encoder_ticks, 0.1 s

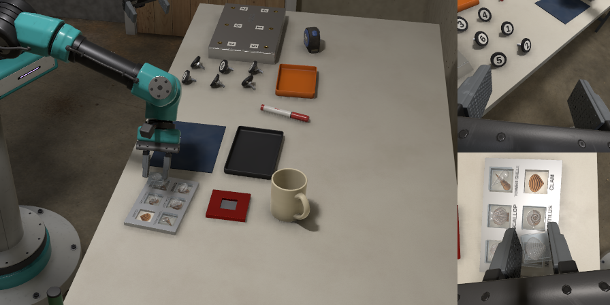R joints -13 71 45 120 -70 91, 825 -91 62, 28 -53 -80, -84 -54 6, 34. L joints 49 16 135 97 51 11, 393 399 147, 84 -37 -41, -42 -91 -4, 94. Camera 1752 -1112 1149, -46 65 -60, 81 59 1
1904,2859,2559,3414,1253,3086,34,2609,2225,3585,3148,2624,2170,94

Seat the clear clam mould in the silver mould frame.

1939,2890,2467,3417,1206,3069,0,2609,2225,3585,3148,2624,2170,94
